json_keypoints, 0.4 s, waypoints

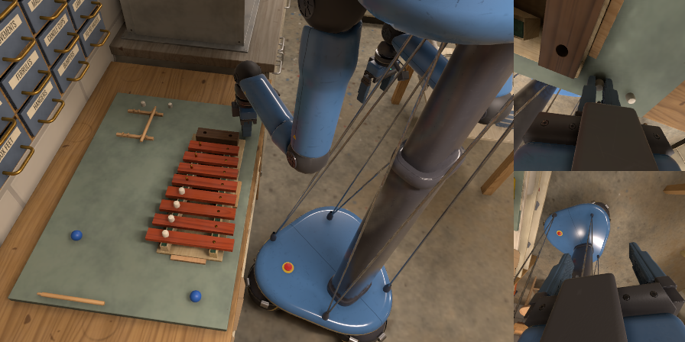R 195 -223 127, 0 0 -100, -7 -100 0, 94. L 370 158 35, 0 0 -100, 87 -50 0, 15. Base. Camera -307 695 930, 46 -41 -79, -62 -79 4
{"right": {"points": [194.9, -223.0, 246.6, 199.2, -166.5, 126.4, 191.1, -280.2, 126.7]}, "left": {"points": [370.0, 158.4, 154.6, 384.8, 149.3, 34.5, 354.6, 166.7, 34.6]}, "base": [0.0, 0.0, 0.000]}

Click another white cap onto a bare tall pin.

{"right": {"points": [194.9, -222.9, 246.6, 199.2, -166.4, 126.4, 191.1, -280.1, 126.7]}, "left": {"points": [380.8, 176.3, 200.9, 389.4, 170.7, 80.9, 372.0, 181.2, 80.9]}, "base": [-0.1, 0.1, 0.000]}
